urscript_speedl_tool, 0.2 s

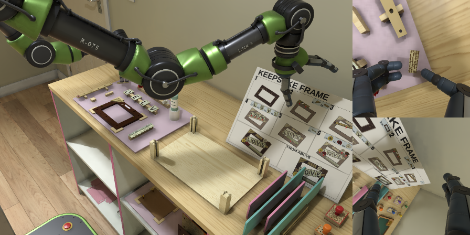R 383 442 757, 69 71 16, 69 -71 16, 126, tips 0 -75 146, 12 74 147, -12 74 147. L -251 737 1309, 0 100 0, -23 0 97, 34, tips 0 26 129, 12 -25 131, -12 -25 131. Base. Camera 769, 0 60 80, 100 -1 0

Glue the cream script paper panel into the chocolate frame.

speedl(in_tool([0.000, 0.000, 0.000, 0.00, 0.00, 0.00]), a=5) # right
rq_move(0) # right
set_thumb([0.000, 0.000, 0.000]) # right
set_index([0.000, 0.000, 0.000]) # right
set_middle([0.000, 0.000, 0.000]) # right
speedl(in_tool([-0.001, 0.004, 0.057, 0.01, -0.04, -0.05]), a=5) # left
rq_move(184) # left
set_thumb([0.000, 0.000, 0.000]) # left
set_index([0.000, 0.000, 0.000]) # left
set_middle([0.000, 0.000, 0.000]) # left
set_base([0.000, 0.000, 0.00])
